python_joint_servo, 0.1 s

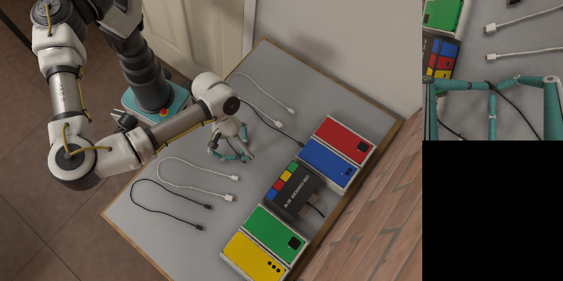R joints 96 49 -97 113 -122 82 89, 591 -198 -13, 44 -17 -88, -82 31 -47, 19, tips 0 -16 168, 14 7 167, -14 8 167. Torso joints 264. Camera 718 -477 955, -24 28 -93, 85 52 -6
arm.servo_j([1.669, 0.850, -1.691, 1.968, -2.134, 1.432, 1.552])
arm.gripper.move(0.019)
arm.move_thumb(0.000, -0.016, 0.168)
arm.move_index(0.014, 0.007, 0.167)
arm.move_middle(-0.014, 0.008, 0.167)
torso.move(0.264)

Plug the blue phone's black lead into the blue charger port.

arm.servo_j([1.665, 0.850, -1.693, 1.966, -2.139, 1.428, 1.554])
arm.gripper.move(0.012)
arm.move_thumb(0.000, -0.010, 0.167)
arm.move_index(0.010, 0.005, 0.167)
arm.move_middle(-0.010, 0.006, 0.167)
